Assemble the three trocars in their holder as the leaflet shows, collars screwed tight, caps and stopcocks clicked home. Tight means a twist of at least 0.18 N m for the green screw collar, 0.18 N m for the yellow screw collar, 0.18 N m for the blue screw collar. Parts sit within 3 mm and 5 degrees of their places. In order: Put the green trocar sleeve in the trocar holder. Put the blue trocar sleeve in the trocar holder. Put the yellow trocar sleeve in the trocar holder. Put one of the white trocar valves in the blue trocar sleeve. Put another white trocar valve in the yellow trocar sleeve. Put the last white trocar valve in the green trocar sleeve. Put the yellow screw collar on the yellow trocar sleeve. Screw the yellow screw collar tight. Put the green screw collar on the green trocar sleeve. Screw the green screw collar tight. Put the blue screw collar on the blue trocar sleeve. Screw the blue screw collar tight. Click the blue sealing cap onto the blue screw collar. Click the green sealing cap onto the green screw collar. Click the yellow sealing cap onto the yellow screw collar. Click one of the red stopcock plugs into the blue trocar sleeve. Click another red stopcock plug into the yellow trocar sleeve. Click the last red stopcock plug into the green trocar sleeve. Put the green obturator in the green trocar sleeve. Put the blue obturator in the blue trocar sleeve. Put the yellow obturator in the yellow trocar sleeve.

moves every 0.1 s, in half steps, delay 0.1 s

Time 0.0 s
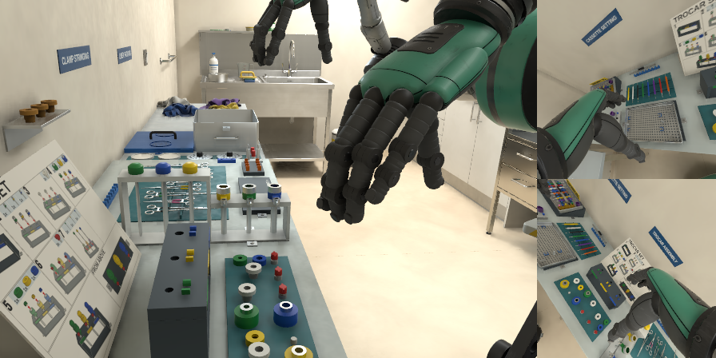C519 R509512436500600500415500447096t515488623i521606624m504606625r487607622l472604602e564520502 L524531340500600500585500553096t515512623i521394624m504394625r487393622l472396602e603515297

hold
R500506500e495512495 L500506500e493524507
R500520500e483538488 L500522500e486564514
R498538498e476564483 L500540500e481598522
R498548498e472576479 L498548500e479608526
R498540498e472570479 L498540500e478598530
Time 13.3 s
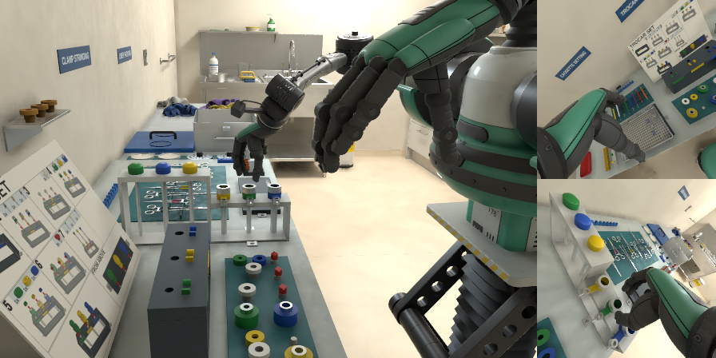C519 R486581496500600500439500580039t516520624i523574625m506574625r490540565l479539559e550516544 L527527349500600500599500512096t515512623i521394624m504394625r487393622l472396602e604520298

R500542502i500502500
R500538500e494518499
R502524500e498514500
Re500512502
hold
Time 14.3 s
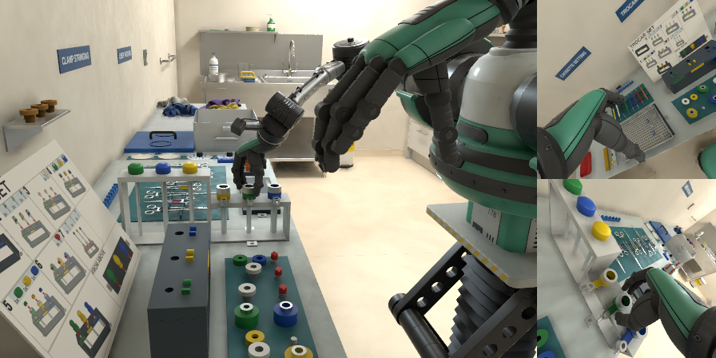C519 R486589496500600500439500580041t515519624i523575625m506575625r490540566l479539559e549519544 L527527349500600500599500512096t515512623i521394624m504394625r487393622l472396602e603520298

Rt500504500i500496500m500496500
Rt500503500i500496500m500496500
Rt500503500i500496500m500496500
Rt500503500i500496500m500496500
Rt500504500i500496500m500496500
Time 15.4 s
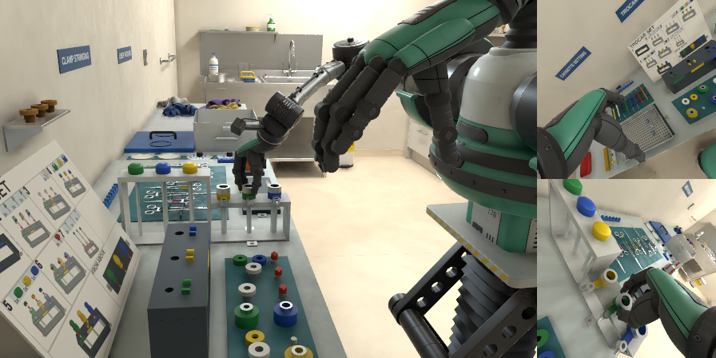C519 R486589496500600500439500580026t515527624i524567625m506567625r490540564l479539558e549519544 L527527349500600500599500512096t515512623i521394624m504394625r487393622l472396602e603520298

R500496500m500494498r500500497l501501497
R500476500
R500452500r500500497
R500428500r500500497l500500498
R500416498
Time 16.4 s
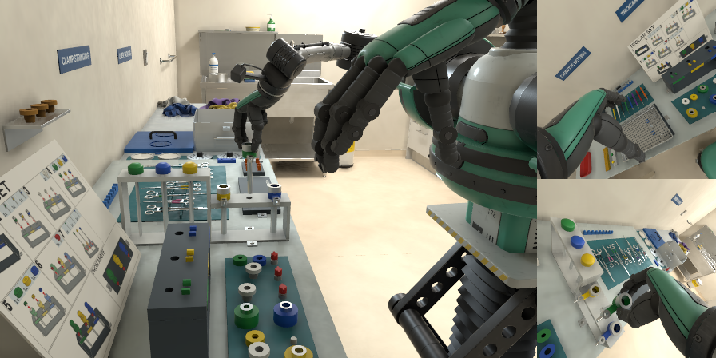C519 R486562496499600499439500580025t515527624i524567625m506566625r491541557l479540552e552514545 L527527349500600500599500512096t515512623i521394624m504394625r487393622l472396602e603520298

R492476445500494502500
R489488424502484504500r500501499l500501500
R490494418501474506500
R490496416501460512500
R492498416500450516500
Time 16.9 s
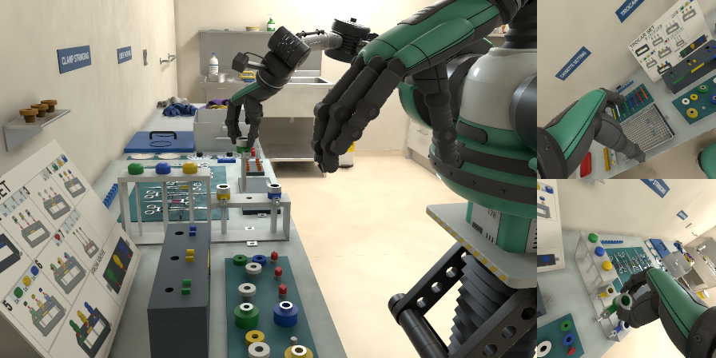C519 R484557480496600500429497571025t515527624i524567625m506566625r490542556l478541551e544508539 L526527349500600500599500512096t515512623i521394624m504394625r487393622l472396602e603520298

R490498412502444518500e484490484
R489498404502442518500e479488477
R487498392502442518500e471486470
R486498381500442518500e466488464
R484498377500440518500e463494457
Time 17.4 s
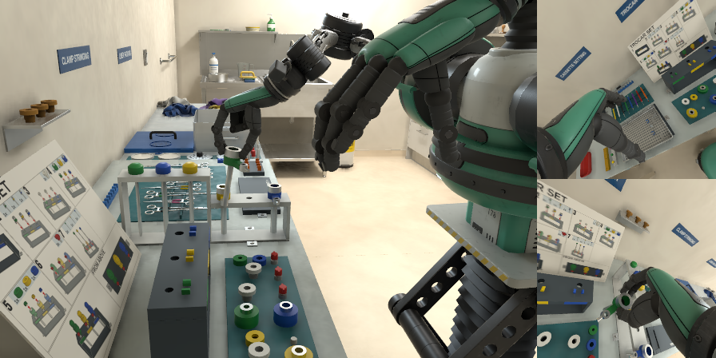C519 R480557455481598497406483529025t515527624i524567625m506566625r490542556l478542551e538505533 L527527349500600500599500512096t515512623i521394624m504394625r487393622l472396602e603520298

R484498379502440518500e463496455
R485500385502442520500e467498458
R487500392500442520500e472502464
R488502402500442518500e477510473
R486500412500442518500e483510478
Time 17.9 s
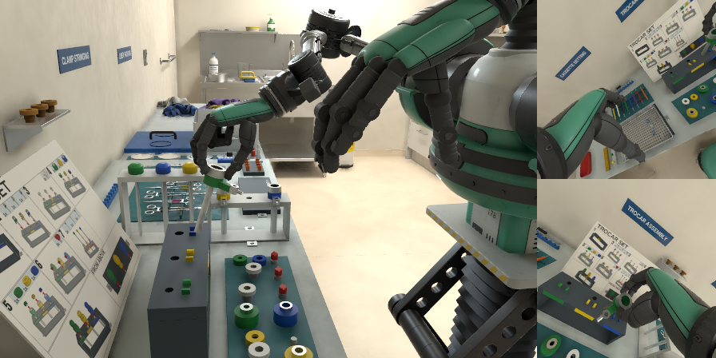C519 R476557425470594486407468480025t515527624i524567625m506566625r490542556l478542551e528504521 L527527349500600500599500512096t515512623i521394624m504394625r487393622l472396602e603520298

R487502420500446518500e484512482
R489502424500454516500e481510474
R487502420499470510500e473506455
R487508420500484504500m500496499r500501500e469506440
R491518442500494502500e475510453
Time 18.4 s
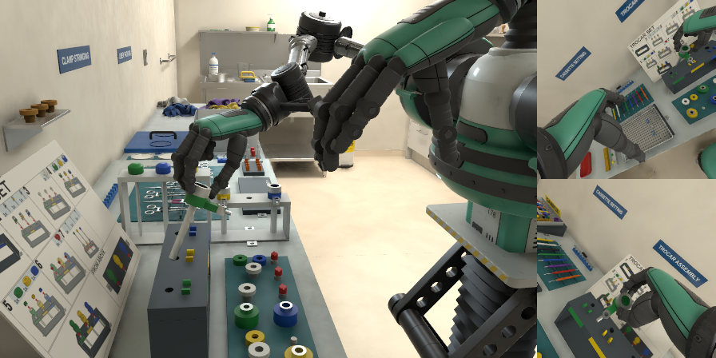C519 R473558404467591475425459448025t515527624i524567625m506566625r490542556l478542551e523505513 L527527349500600500599500512096t515512623i521394624m504394625r487393622l472396602e603520298

R495524471500496502500
R499518494
R500508502
hold
hold
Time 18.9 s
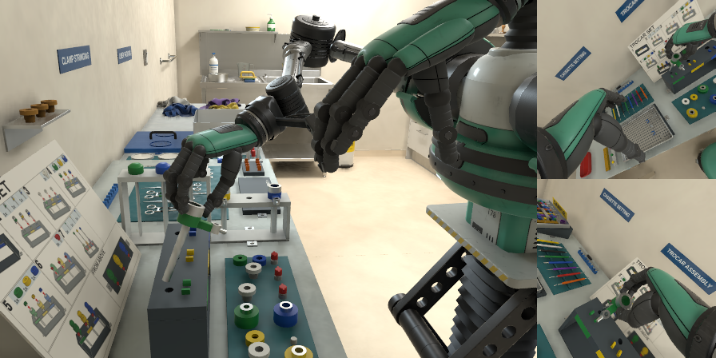C519 R472562398467591475427458446025t515527624i524567626m506566625r490543556l478542551e519508506 L527527349500600500599500512096t515512623i521394624m504394625r487393622l472396602e603520298

R502510500498498500500
R502518500
R502520500
R500514500
R504508502
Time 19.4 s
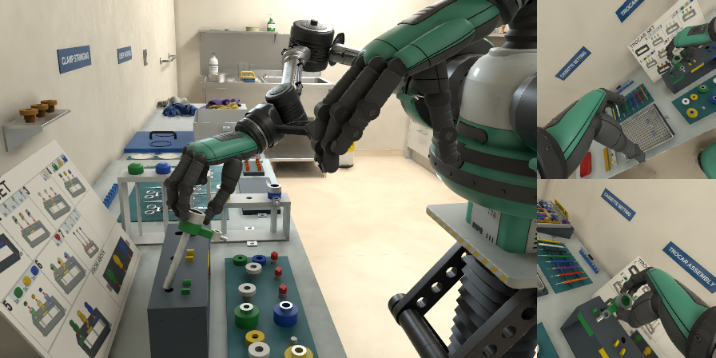C519 R473565398467591474428458445025t515527624i524567626m506566625r490543556l478542551e519510507 L527527349500600500599500512096t515512623i521394624m504394625r487393622l472396602e603520298

R505504505
R507502505500498498500
R502500502505498495500
R489496493512500485500
R474492481519500476500
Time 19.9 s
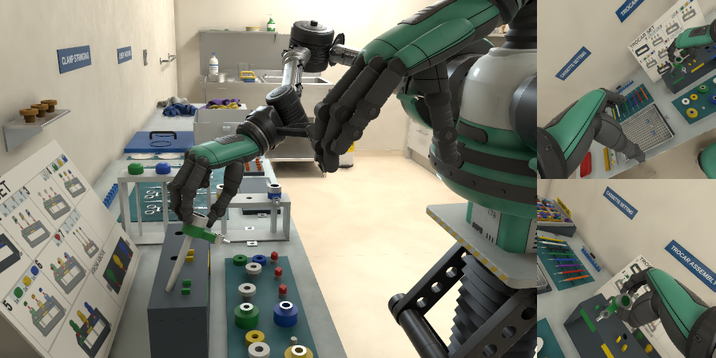C519 R473566399470592475427461444025t515527624i524567625m506566625r490543556l478542551e519510507 L527527349500600500599500512096t515512623i521394624m504394625r487393622l472396602e603520298

R465492472524500471500e496442429
R461492469524500469500
R461496469524502469500
R465500472522500468500
R478500481515500480500
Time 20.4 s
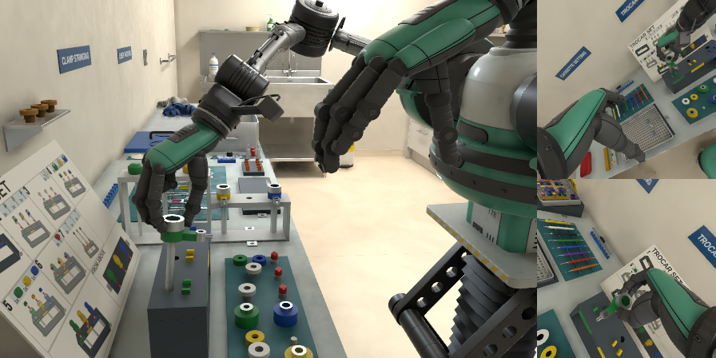C519 R465565393495600494420492440025t515527624i524567626m506566625r490543556l478542551e517501490 L527527349500600500599500512096t515512623i521394624m504394625r487393622l472396602e603520298

hold
R500498500500500500500
hold
hold
R500518500
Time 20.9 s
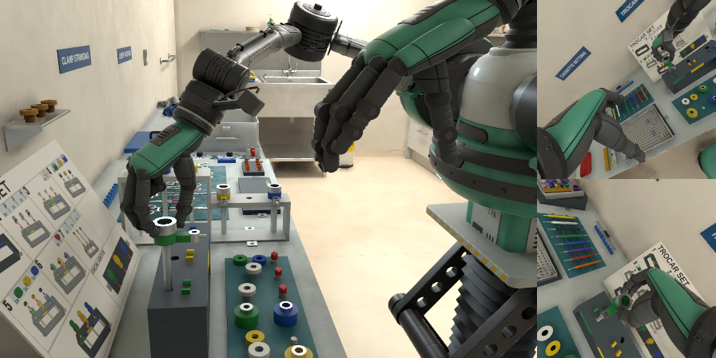C519 R463565391501600498420500439025t515527624i524567626m506566625r490543556l478542551e516503483 L527527349500600500599500512096t515512623i521394624m504394625r487393622l472396602e603520298

R500540500500498502500e496512498
R502558500e495518495
R502562502e495520495
R502560500e493524491
R500554500e495522493
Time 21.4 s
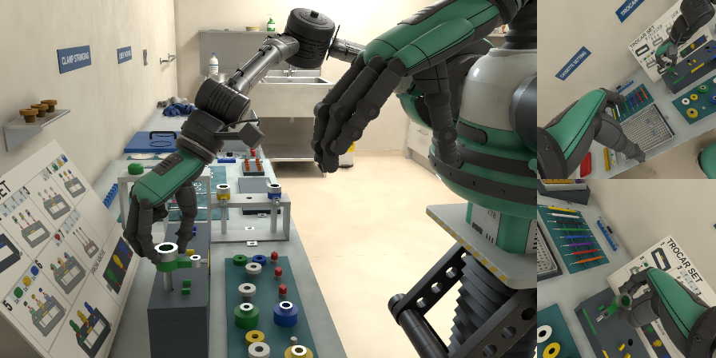C519 R463577391500600498421499439025t515527624i524567626m506566625r490543556l478542551e515506483 L527527349500600500599500512096t515512623i521394624m504394625r487393622l472396602e603520298

R500540500e497514494
R500526500
R502516500
hold
hold
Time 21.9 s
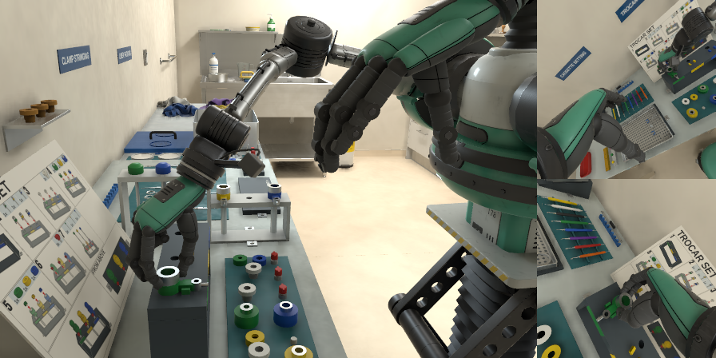C519 R463585391500600498421499439025t515527624i524567626m506566625r490543556l478542551e514510481 L527527349500600500599500512096t515512623i521394624m504394625r487393622l472396602e603520298

R500500502
Rt500508498i500495499m500497499
Rt500503500i500498500m500499500
Rt500499500i500501500m500501500
Rt500499500i499501500m500501500
Rt500498500i499502500m500502500
Rt500498500i500503500m500503500
Rt500494500i500506500m500506500r500499501l500499501
Rt500493500i500507500m500507500r500500503l500499504
Rr500498506l500499503
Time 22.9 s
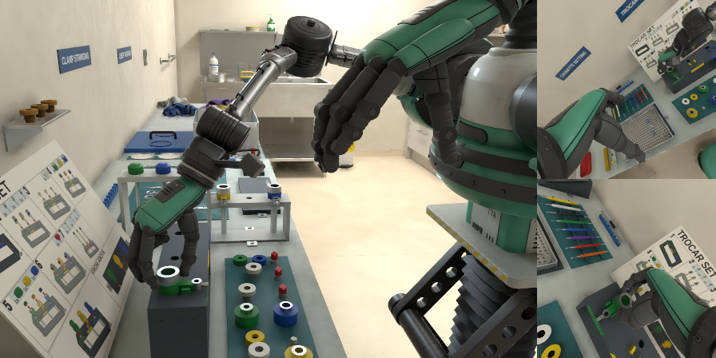C519 R463585391500600498421499439036t515522624i524573626m506572625r490543557l478541552e514510481 L527527349500600500599500512096t515512623i521394624m504394625r487393622l472396602e603520298

Rr500499503l501499505
Rr500497504l501499504
Rr500498504l501499504
R500496500
R500478500
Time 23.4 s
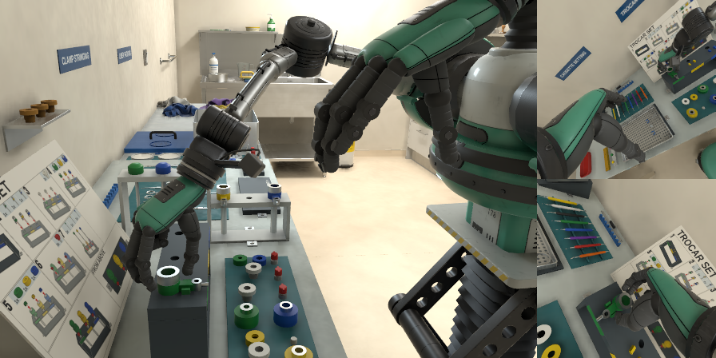C519 R463585391500600498421499439044t515518624i523576626m506576625r490539564l479539558e514510481 L527527349500600500599500512096t515512623i521394624m504394625r487393622l472396602e603520298

R502458504500502500500r500501501l500500501
R509452525500508500500r500501501
R518462549500514498500
R524474571500520498500e517462558
R528484582500526500500
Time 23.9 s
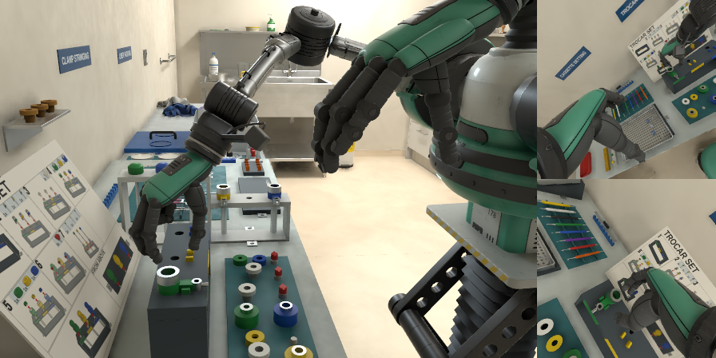C519 R466576398500600498417499444044t515517624i523576626m506576625r490540566l479539560e516505487 L527527349500600500599500512096t515512623i521394624m504394625r487393622l472396602e603520298

R530490584500540500500
R529494580500552498500
R530498582502558498500e520474535
R532500588502560498500e520476533
R535500599502562498500e523480541
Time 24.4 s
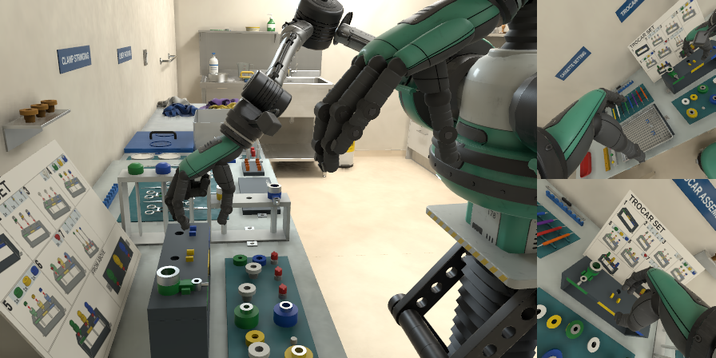C519 R473575419500600498402499481044t515517624i523576626m506576625r490540566l479539560e521497500 L527527349500600500599500512096t515512623i521394624m504394625r487393622l472396602e603520298

R538500607502562498500e525486547
R542504618502562498500e530488554
R542502622502560500500
R544506622502560498500e530520568
R542506618502562498500e530532572
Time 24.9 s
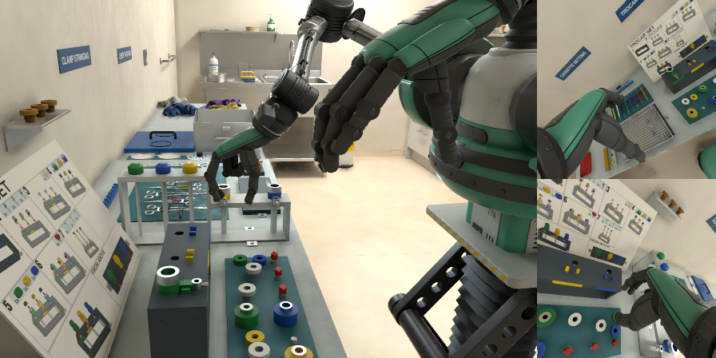C519 R483575447499600498406500533044t515517624i523576626m506576625r490540566l479539560e528494514 L527527349500600500599500512096t515512623i521394624m504394625r487393622l472396602e603520298

R541506612502562498500e528540566
R538506605502562498500e529538558
R535506597502562496500
R532506590502562496500
R528504582502558498500
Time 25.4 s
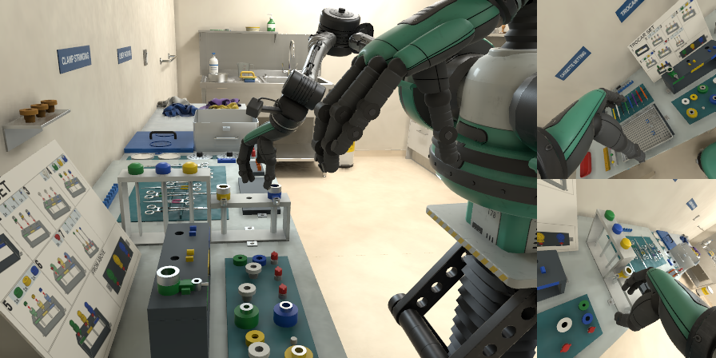C519 R493576474499600498436501577044t515517624i523576626m506576625r490540566l479539560e536502530 L527527349500600500599500512096t515512623i521394624m504394625r487393622l472396602e603520298

R527504578502550498500
R528508584502532498500
R530510588502516498500
R524518567
R514522538502504500500
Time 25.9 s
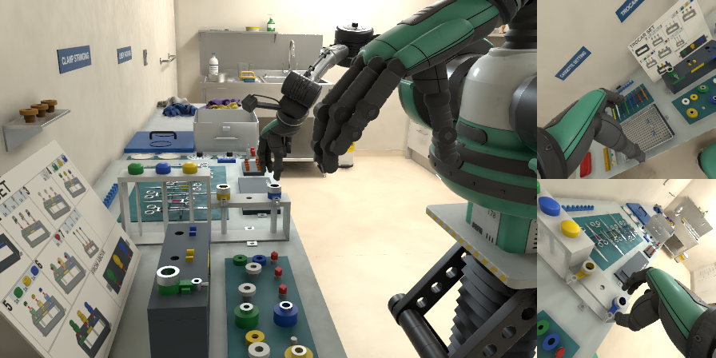C519 R500578494500600499462501593044t515517624i523576626m506576625r490540566l479539560e548510542 L527527349500600500599500512096t515512623i521394624m504394625r487393622l472396602e603520298

R505516513
hold
R500500498
hold
R502502502
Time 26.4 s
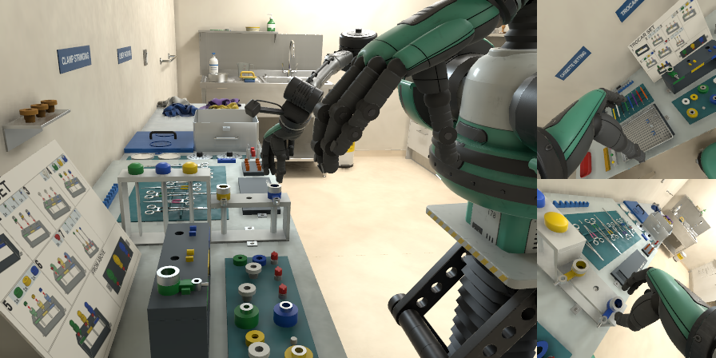C519 R501581497500600500463500593044t515517624i523576626m506576625r490540566l479539560e552514545 L526527349500600500599500512096t515512623i521394624m504394625r487393622l472396602e603520298

R502518502
R500534502e494520499
R500542502e496526503
R500538502e496524502
R500522500e498508502
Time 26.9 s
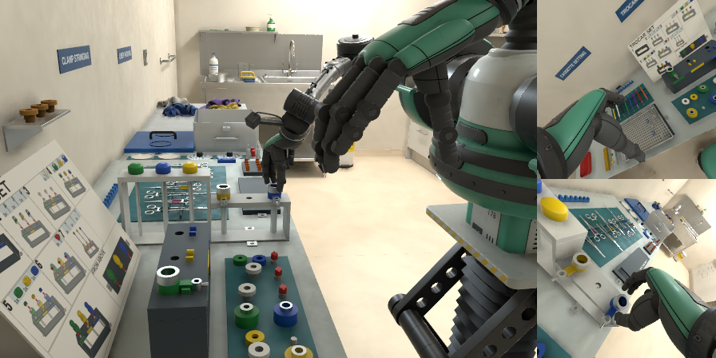C519 R501588498500600500463500593044t515517624i523576626m506576625r490540566l479539560e551517545 L527527349500600500599500512096t515512623i521394624m504394625r487393622l472396602e603520298

hold
hold
hold
Rt500503500i500496500m500497500
Rt500505500i500494500m500495500
Rt500505500i500493500m500495500
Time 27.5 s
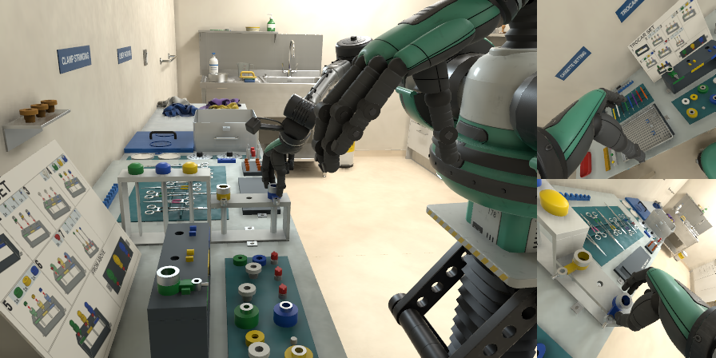C519 R501590498499600500463500593043t515518624i523576626m506576625r490540566l479539560e551518545 L527527349500600500599500512096t515512623i521394624m504394625r487393622l472396602e603520298

Rt500504500i500493500m500495500
Rt500504500i500493500m500495500
Rt500504500i500493499m500495500
Rt500504500i500493499m500495500
Rt500499500i500498499m500495500
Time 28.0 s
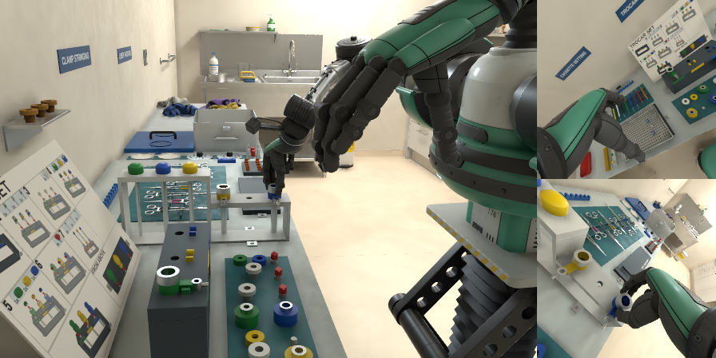C519 R501590498499600500463500593028t515524625i524566626m506567625r490540566l479539560e551518545 L527527349500600500599500512096t515512623i521394624m504394625r487393622l472396602e603520298

Rt500502500m500499500
Rt501507499i499497499m500498499l500500499
Rt501513497i499494499m500497498r500500497l500500497
Rt501511497i499495499l501500497
R500500500i499494499m500496499r500500497
Rt501509498r500500497l501501498
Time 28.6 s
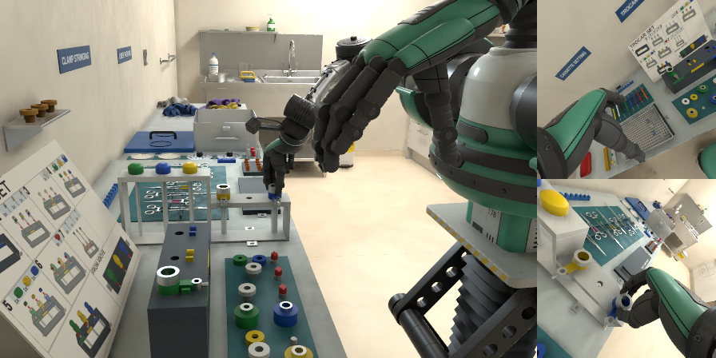C519 R501590498499600500463500593025t515525624i524564626m506566625r490540564l479539557e551518545 L527527349500600500599500512096t515512623i521394624m504394625r487393622l472396602e603520298

R500496500l500500498
R500476500r500500497l500500498
R500452500r500500497l500500498
R500430500
R500418500m500495498r500501497l500501498
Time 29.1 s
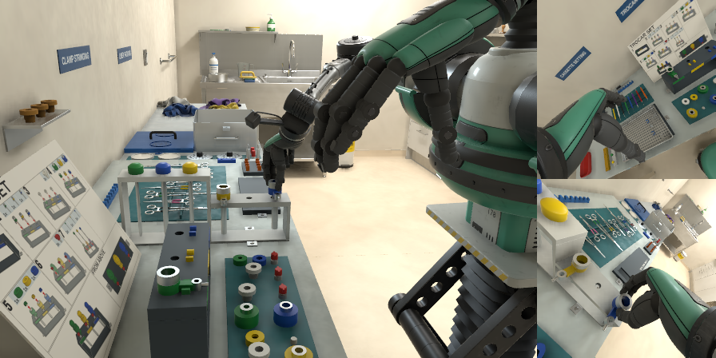C519 R501585498499600500463500593025t515525624i524564626m506565626r490540560l479540554e552518546 L526527349500600500599500512096t515512623i521394624m504394625r487393622l472396602e603520298

R500410500
R500412500t501512498i499493498l500501498
R500422500t501513497m499494498r499501499e506476499
R498436496t501514497i499493498l500501499
R487458476500496500500r499501499
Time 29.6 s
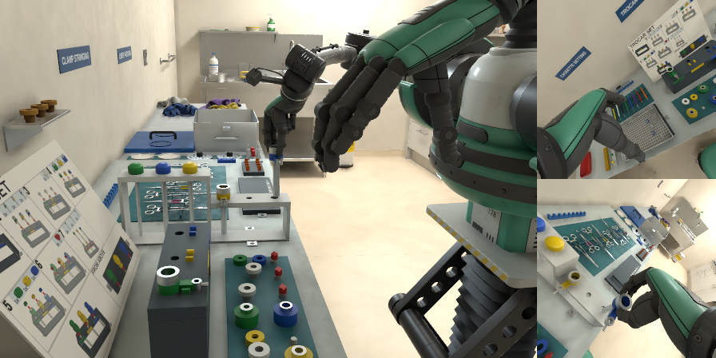C519 R501564498499600499463500593025t515525624i524564626m506565625r490541557l478541552e555514547 L527527349500600500599500512096t515512623i521394624m504394625r487393622l472396602e603520298

R473476455500488502500r500502499
R468488446503472506500
R470494448505458513500
R474498451506448517500
R472498448506442519500e500494498
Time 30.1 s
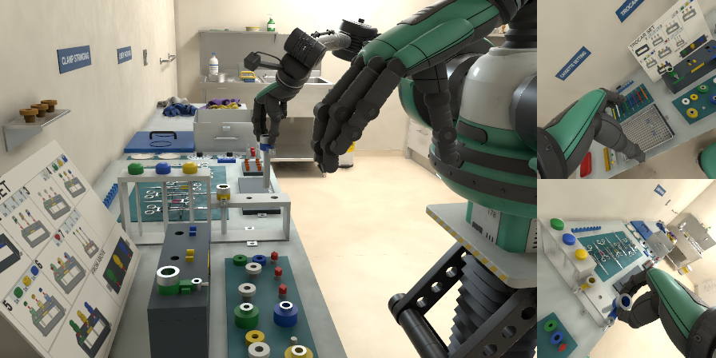C519 R495558488495600501448497585025t515525624i524564626m506565625r490543556l478542551e549508542 L526527349500600500599500512096t515512623i521394624m504394625r487393622l472396602e603520298

R470496444506440519500
R465496437506440517500
R460498431506440517500
R458500427506440519500
R460500429506440519500
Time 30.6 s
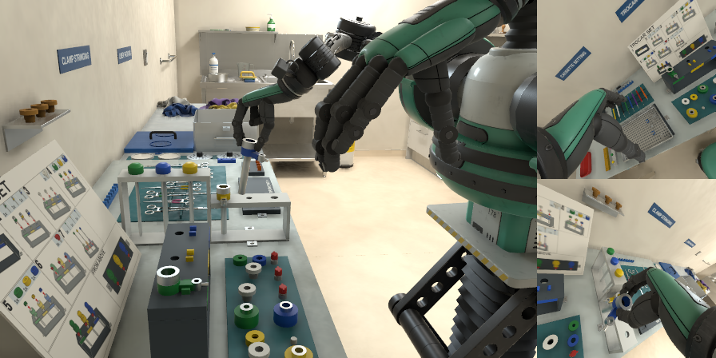C519 R486557473480598501414482548025t515525624i524564626m506565625r490543556l478542551e547507541 L527527349500600500599500512096t515512623i521394624m504394625r487393622l472396602e603520298

R462500433506440519500e496502498
R465500439506440519500
R466500446506440519500
R469502452506440519500
R471502454504442517500
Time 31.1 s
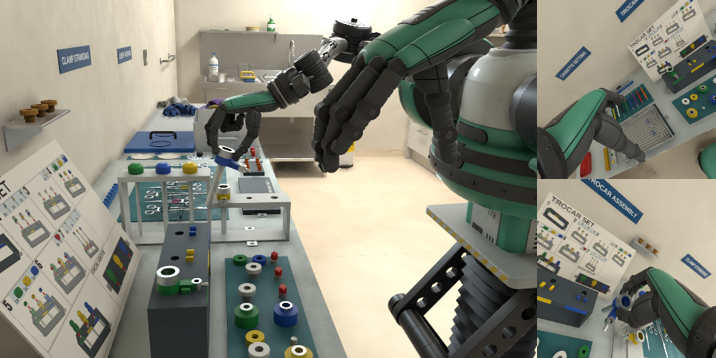C519 R476557456466594493406466498025t515525624i524564626m506565625r490543556l478542551e545508540 L527527349500600500599500512096t515512623i521394624m504394625r487393622l472396602e603520298

R470504450503458512500
R468508446501476508500e465486472
R475518459500488504500
R486526478500494502500
R497520496500496502500
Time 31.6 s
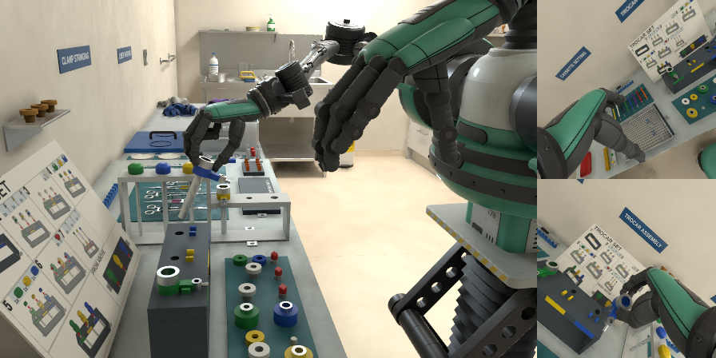C519 R469559443462591484415458468025t515525624i524564626m506565625r490543556l478542551e541508536 L527527349500600500599500512096t515512623i521394624m504394625r487393622l472396602e603520298

hold
hold
hold
R498508498494504497500
R497518496489504495500
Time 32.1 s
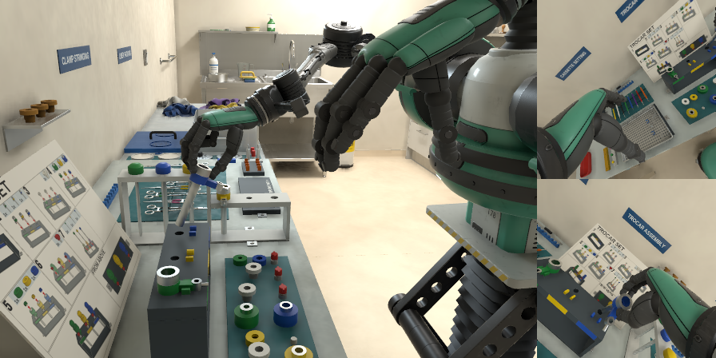C519 R468562443461591483416458467025t515525624i524564626m506565625r490543556l478542551e540510536 L527527349500600500599500512096t515512623i521394624m504394625r487393622l472396602e603520298

R498520498490504497500
R500514500
R506508503
R508502503
R508502503500500498500
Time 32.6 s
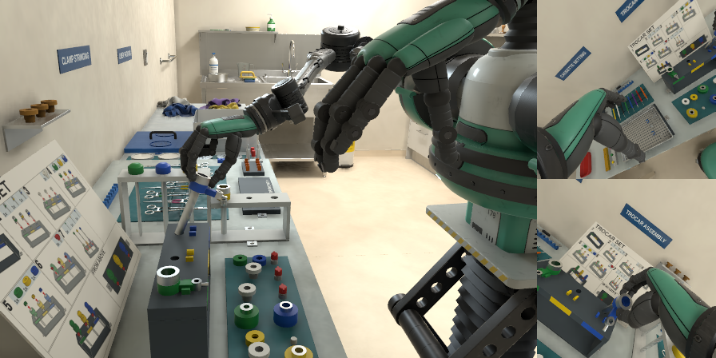C519 R468565442462590479414458471025t515525624i524564626m506565625r490543556l478542551e539512536 L527527349500600500599500512096t515512623i521394624m504394625r487393622l472396602e603520298

R502502500503500494500
R487498494508500483500
R469494488514500469500e469450456
R460492483514500463500e464438443
R456494481514500463500
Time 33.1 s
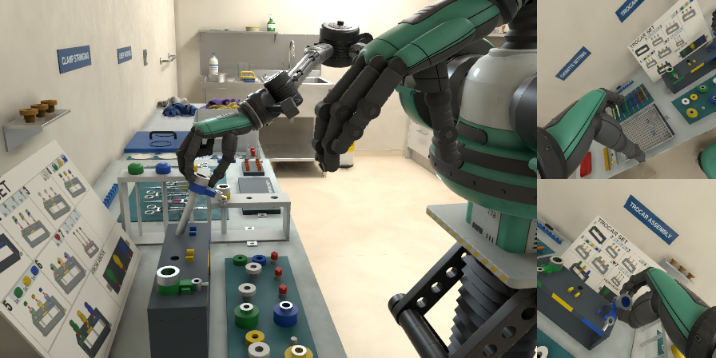C519 R466566442473595484410469470025t515525624i524564626m506565625r490543556l478542551e537508533 L527527349500600500599500512096t515512623i521394624m504394625r487393622l472396602e603520298

R456498481514500463500
R458500481512500465500
R473500487509500477500
R491500495503500490500
hold
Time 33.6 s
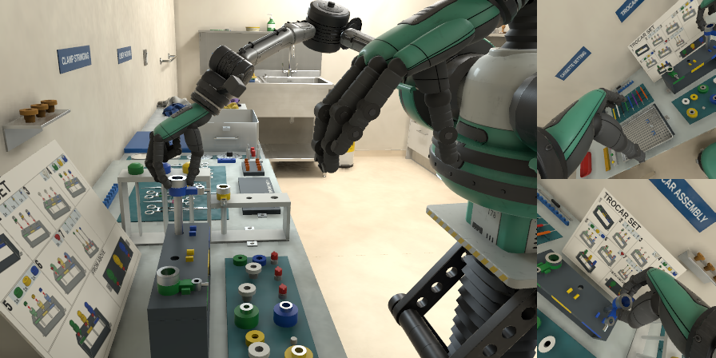C519 R457566438501600495405499468025t515525624i524564626m506565625r490543556l478542551e527500517 L527527349500600500599500512096t515512623i521394624m504394625r487393622l472396602e603520298

hold
hold
hold
R500518500
R500538500500498500500
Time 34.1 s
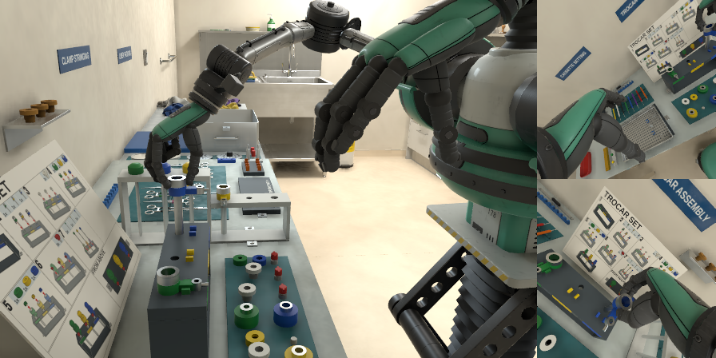C519 R457566438502600495405500468025t515525624i524564626m506565625r490543556l478542551e527500517 L527527349500600500599500512096t515512623i521394624m504394625r487393622l472396602e603520298

R500558500e491516495
R500562500e489514491
R500560500
R500552500
R502540500
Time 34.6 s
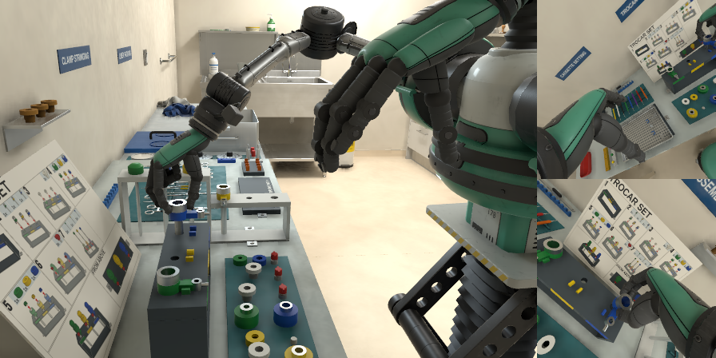C519 R457579438502600495406500467025t515525624i524564626m506565625r490543556l478542551e525504516 L527527349500600500599500512096t515512623i521394624m504394625r487393622l472396602e603520298

R502528500
R500514500t500513497i499493498
R500504500
hold
hold
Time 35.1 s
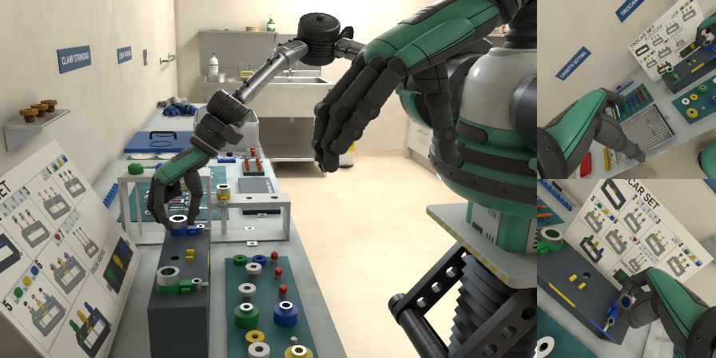C519 R457585438502600495406500467025t514525624i524564626m506565625r490543556l478542551e524507515 L527527349500600500599500512096t515512623i521394624m504394625r487393622l472396602e603520298

Rt501510498i499494498m500496498
Rt500503499i500498499m500498499
Rt500499500i500501500m500501500
Rt500499500i500501500m500501500
Rt500498500i500502500m500502500
Rt500498500i500503500m500503500
Rt500495500i500507500m500506500r500499501l500499501
Rt500493500i500511500m500509500r500499502l500500503
R500500500t501496500r500498506l500499503
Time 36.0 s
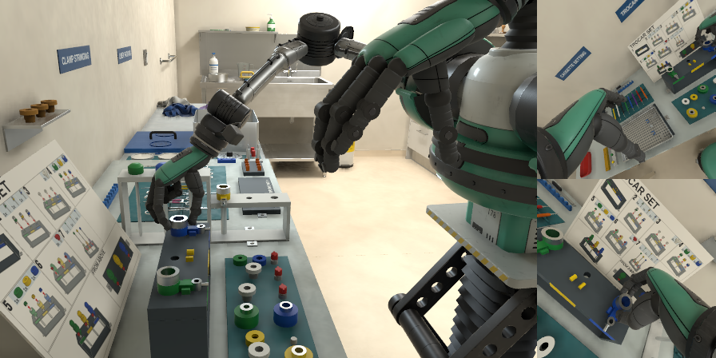C519 R457585438502600495406500467033t514521624i524568626m506569625r490543556l478541551e524507515 L527527349500600500599500512096t515512623i521394624m504394625r487393622l472396602e603520298

Ri500505500r500499504l501498506
Ri500501500r500497504
Rr500498504l500500503
R500496500l500500502
R500476500
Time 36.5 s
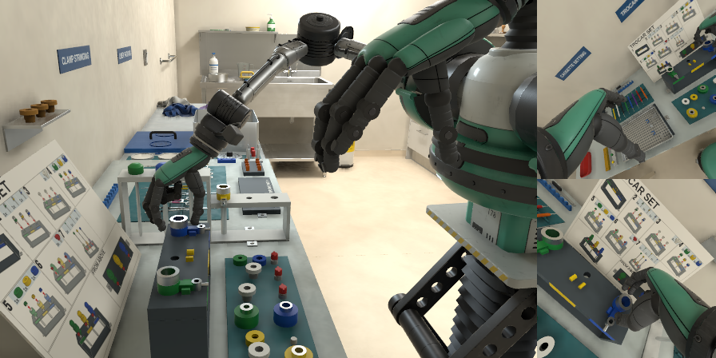C519 R457585438502600495406500467045t515517624i524577626m506576625r490539563l479539558e524507515 L527527349500600500599500512096t515512623i521394624m504394625r487393622l472396602e603520298

R500458504500502500500r500501501
R505456525500506500500r500501501l501500501
R513468546500514500500r500501501
R514476552500530500500e522502535
R514484548502546498500r500500501
